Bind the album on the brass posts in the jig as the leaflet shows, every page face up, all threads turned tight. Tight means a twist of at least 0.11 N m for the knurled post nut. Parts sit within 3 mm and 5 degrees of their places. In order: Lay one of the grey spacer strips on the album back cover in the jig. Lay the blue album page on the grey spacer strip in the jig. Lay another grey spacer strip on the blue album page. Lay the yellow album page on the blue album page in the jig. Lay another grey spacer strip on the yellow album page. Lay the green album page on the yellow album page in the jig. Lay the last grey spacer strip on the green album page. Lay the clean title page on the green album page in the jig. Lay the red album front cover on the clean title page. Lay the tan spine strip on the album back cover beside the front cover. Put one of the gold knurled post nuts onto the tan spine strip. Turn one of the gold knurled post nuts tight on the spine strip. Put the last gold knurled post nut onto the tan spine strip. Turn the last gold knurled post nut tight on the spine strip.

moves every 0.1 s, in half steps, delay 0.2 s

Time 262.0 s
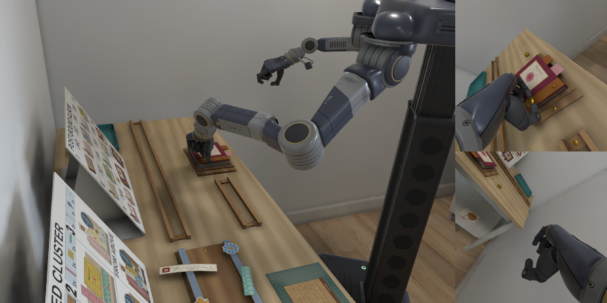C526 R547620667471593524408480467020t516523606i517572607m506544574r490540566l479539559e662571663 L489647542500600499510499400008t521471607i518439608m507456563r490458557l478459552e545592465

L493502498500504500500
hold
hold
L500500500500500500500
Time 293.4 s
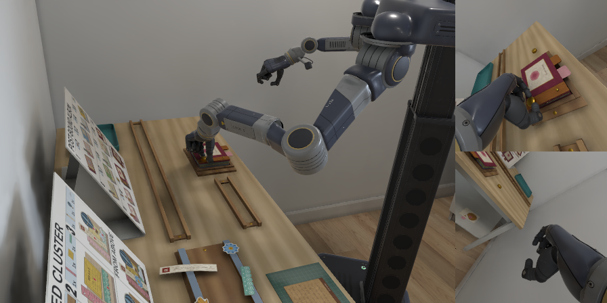C526 R547620667471593524408480467020t516523606i517572607m506544574r490540566l479539559e662571663 L488647542500600500541500409008t524470607i518439607m506455568r490459561l478459555e550595461

Li503510495
L500502500500500500500t494487494
Li501510495
Lt494486494
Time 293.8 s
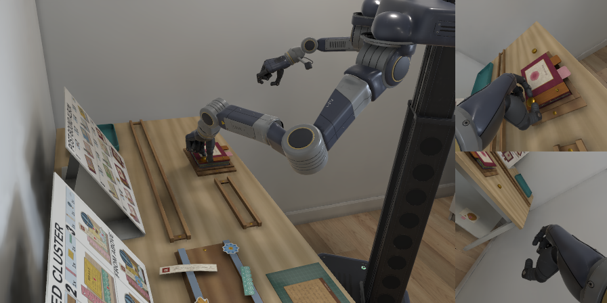C526 R547620667471593524408480467020t516523606i517572607m506544574r490540566l479539559e662571663 L489647543500600500541500409008t523470608i522440607m506455569r490459562l479459556e550595461

Li500509495r500500501
Lt497489495i499507496
Lt495494497i501501498
Lt493501499i503493501
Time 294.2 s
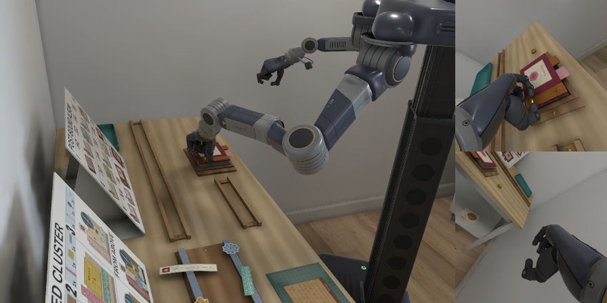C526 R547620667471593524408480467020t516523606i517572607m506544574r490540566l479539559e662571664 L489647543500600500541500409004t519468607i525444606m506455569r490459562l479459556e550596461

Lt493502500i504492502
Lt495503500i501492502
Lt500502500i496495501
Lt506501499i492497500
